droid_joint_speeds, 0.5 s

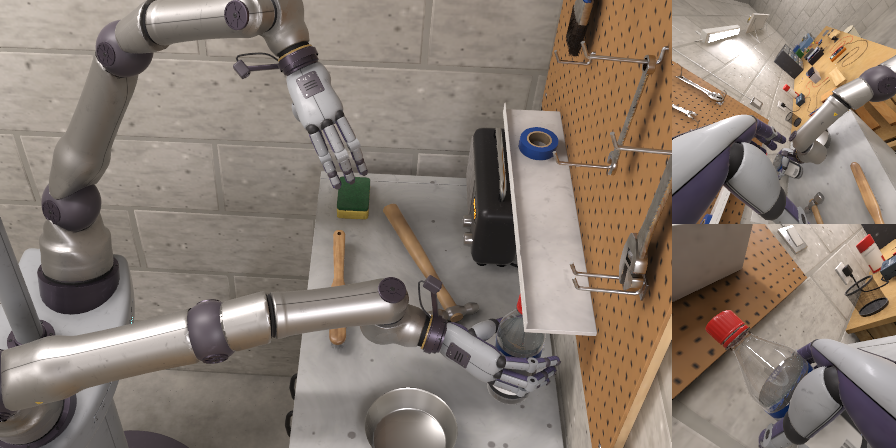R joints -15 73 25 84 -29 -16, 888 -70 116, 88 44 -19, 45 -90 0, 83, tips 17 4 138, 27 102 139, 6 105 138, -17 107 134. L joints -26 21 56 6 67 -51, 538 99 340, 32 -7 -95, -38 90 -19, 106, tips 17 12 136, 28 -115 137, 6 -116 138, -18 -116 134. Camera 643 -985 1313, -6 69 -72, 100 9 0

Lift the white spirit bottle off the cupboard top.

[0.00, 0.00, 0.00, 0.00, 0.00, 0.00, 0.21, 0.000, -0.038, -0.005, 0.001, 0.006, -0.003, 0.000, -0.011, 0.000, 0.001, -0.017, 0.000, 0.00, 0.00, 0.00, 0.00, 0.00, 0.00, 0.00, 0.000, 0.000, 0.000, 0.000, 0.000, 0.000, 0.000, 0.000, 0.000, 0.000, 0.000, 0.000]
